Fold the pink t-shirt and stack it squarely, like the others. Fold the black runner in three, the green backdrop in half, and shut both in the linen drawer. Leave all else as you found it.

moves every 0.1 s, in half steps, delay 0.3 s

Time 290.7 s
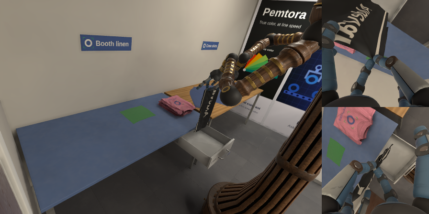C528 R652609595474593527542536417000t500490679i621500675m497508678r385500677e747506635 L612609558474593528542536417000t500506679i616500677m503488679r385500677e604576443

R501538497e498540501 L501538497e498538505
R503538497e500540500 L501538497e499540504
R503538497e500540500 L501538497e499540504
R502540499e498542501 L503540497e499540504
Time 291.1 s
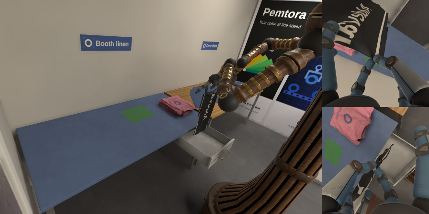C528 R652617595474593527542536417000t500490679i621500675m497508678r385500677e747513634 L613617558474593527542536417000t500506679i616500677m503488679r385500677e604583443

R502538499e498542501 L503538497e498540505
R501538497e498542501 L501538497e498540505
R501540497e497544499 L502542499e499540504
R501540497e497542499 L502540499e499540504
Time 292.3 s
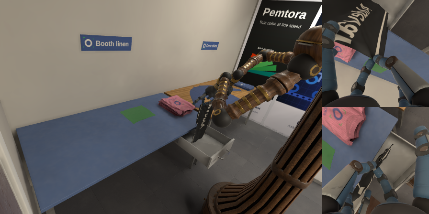C528 R652641595474593527542536417000t500490679i621500675m497508678r385500677e747538635 L613641558474593528542536417000t500506679i616500677m503488679r385500677e603609443

hold
hold
hold
hold
hold
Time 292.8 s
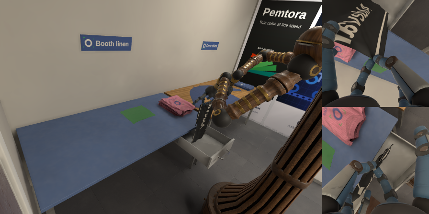C528 R652641595474593527542536417000t500490679i621500675m497508678r385500677e747538635 L613641558474593528542536417000t500506679i616500677m503488679r385500677e603609443

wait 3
R501504497 L501506497
R501510496 L501512496
R502518495 L502518493
R504522492 L504522492
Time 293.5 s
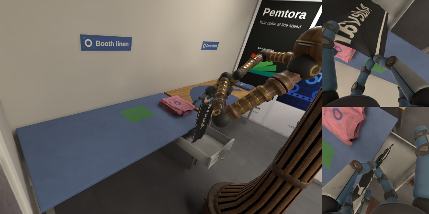C528 R652641595474593527542536417000t500490679i621500675m497508678r385500677e747538635 L613641558474593528542536417000t500506679i616500677m503488679r385500677e603609443

R508522487497500499500 L509524488500500500500
R515522482 L514522485499500498500
R520520478 L520520478
R523518475499500498500 L523520475497500499500
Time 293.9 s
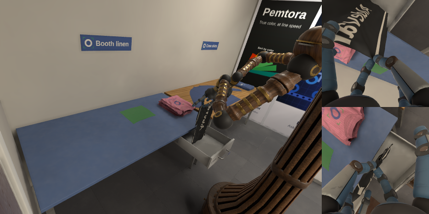C528 R652646594474593527542536417000t500490679i621500675m497508678r385500677e746541634 L613646557474593527542536417000t500506679i616500677m503488679r385500677e605610441

R525520474 L523520475
R522522477 L522520477497500499500
R520522480499500498500 L522522477
R520522478 L520524478499500498500
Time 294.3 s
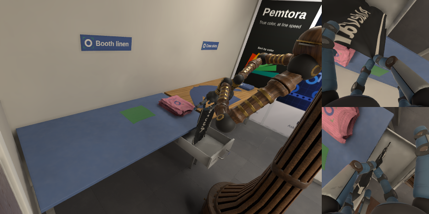C528 R656650589475593526543534416000t500490679i621500675m497508678r385500677e746545634 L617651552475593526542535416000t500506679i616500677m503488679r385500677e607612437

R520524478497500499500 L518524479499500498500
R520524478 L518522479497500499500
R518524479 L520522480497500499500
R520524478 L520524480
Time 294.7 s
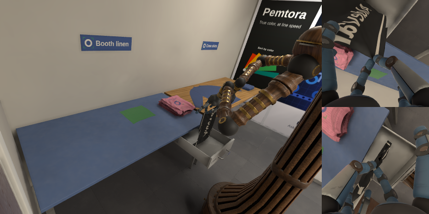C528 R661656585476594525543533416000t500490679i621500675m497508678r385500677e747549633 L621656548476594526543534416000t500506679i616500677m503488679r385500677e610614433

R520524480499500498500 L519524481499500498500
R519524481 L518524479
R519524481 L518526479497500499500
R519524481 L519526481
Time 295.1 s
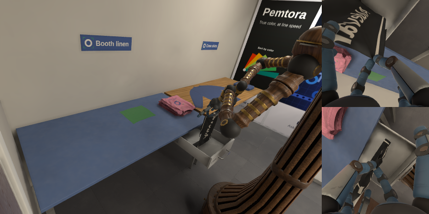C528 R665661580477594525543533416000t500490679i621500675m497508678r385500677e748554632 L625661544477594525543533416000t500506679i616500677m503488679r385500677e612615429

R519524481499500498500 L519524481
R519526481 L518524479499500498500
R519526481497500499500 L518524479
R519524481 L519524481
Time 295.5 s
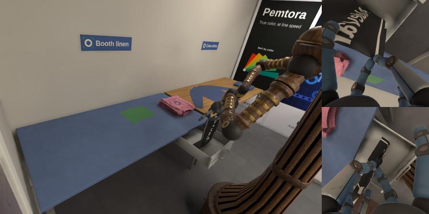C528 R669668576478594524543532416000t500490679i621500675m497508678r385500677e748560630 L629668539477594524543532416000t500506679i616500677m503488679r385500677e613615424

R519524481 L519526481497500499500
R520526480 L519526481
R519524481499500498500 L519524481
R519524481 L519524481499500498500
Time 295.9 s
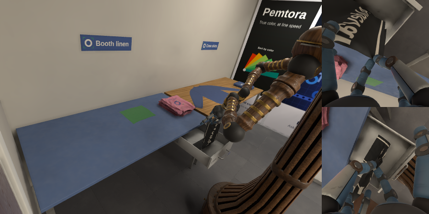C528 R672673572478595523544530415000t500490679i621500675m497508678r385500677e749563629 L633673535478595523544531415000t500506679i616500677m503488679r385500677e614615421

R519526481 L519526481
R519526481 L519526481
R518524479497500499500 L519524481497500499500
R519524481 L519524481
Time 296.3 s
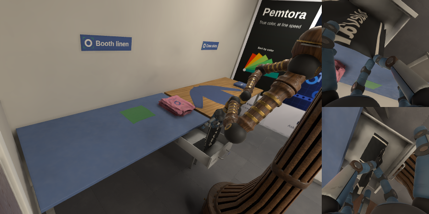C528 R676679568479595522544530415000t500490679i621500675m497508678r385500677e749568627 L636679531479595522544530415000t500506679i616500677m503488679r385500677e614615419

R517526483 L519526481
R519526481 L518526479499500498500
R518524479 L518524479
R519524481499500498500 L517524481
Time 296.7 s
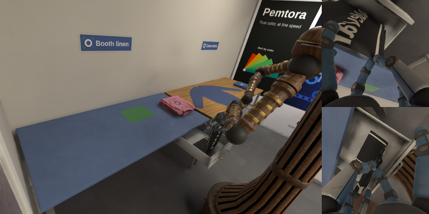C528 R680685564480596521544528415000t500490679i621500675m497508678r385500677e750574624 L641685527479595522544529415000t500506679i616500677m503488679r385500677e615614416

R519526481 L519526481
R517526481 L519526481499500498500
R519526481497500499500 L517526481
R519524481 L517524481497500499500
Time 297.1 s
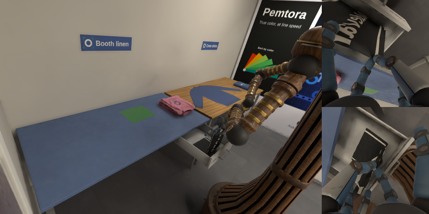C528 R683690560480596521544528415000t500490679i621500675m497508678r385500677e750578623 L644690523480596521544528415000t500506679i616500677m503488679r385500677e615614414

R517522483 L517522483
R514520486 L516520486
R511514490 L511514490
R507510491 L507508491
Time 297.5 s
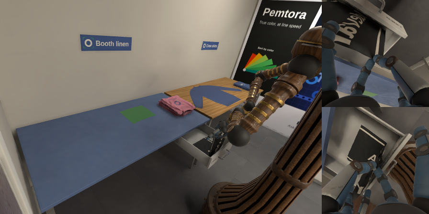C528 R687696556481596520544527414000t500490679i621500675m497508678r385500677e751582620 L647696519481596520545527415000t500506679i616500677m503488679r385500677e616614413

L504504494
hold
hold
hold
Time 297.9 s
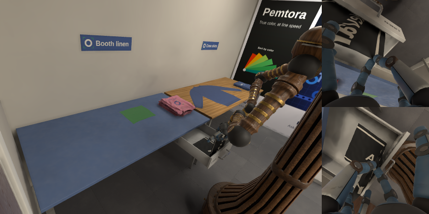C528 R689699554481596520544527414000t500490679i621500675m497508678r385500677e751585619 L649699517481596520545527414000t500506679i616500677m503488679r385500677e616614412

hold
hold
hold
hold
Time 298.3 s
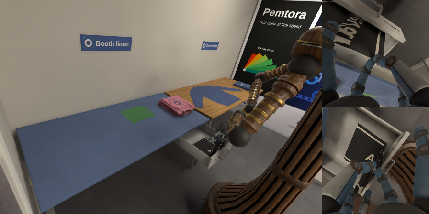C528 R689699554481596520544526414000t500490679i621500675m497508678r385500677e751585619 L649699517481596520545527414000t500506679i616500677m503488679r385500677e616614412

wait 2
Rt500520487i503500498m503469477
Rt500513491i499500499m503492494
Ri481500508
Ri481500508m503492494
Rt500512492i481500507m503489492
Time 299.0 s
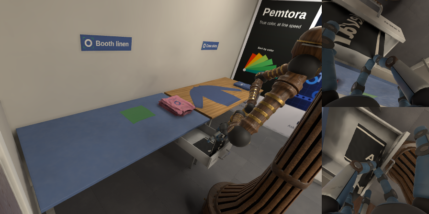C528 R689699554481596520544526414000t500490679i621500675m497509678r385500677e751585619 L649699517481596520544527414000t500506679i616500677m503488679r385500677e616614412

Ri480500506m503488492
Ri480500505m503487492
Ri480500504m503486491
Ri484500502
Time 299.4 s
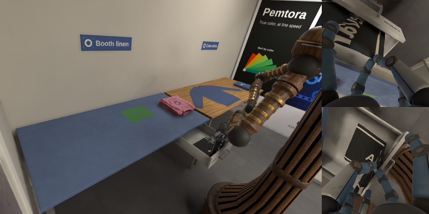C528 R689699554481596520544526414000t500492677i599500684m497511678r385500677e751585619 L649699517481596520544527414000t500506679i616500677m503488679r385500677e616614412

Ri488500501
Ri491500500
Ri493500499
Ri494500499
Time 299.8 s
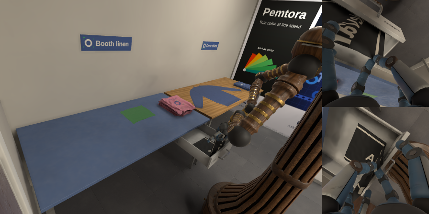C528 R689699554481596520544526414000t500493677i579500687m497511677r385500677e751585619 L649699517481596520544527414000t500506679i616500677m503488679r385500677e616614412

Ri495500499 Lt500487489m497520488r504500501
Ri494500498 Lt500493492m497513492r514500505
Ri494500498 Lt500491491r519500506
Ri494500498 Lr520500506
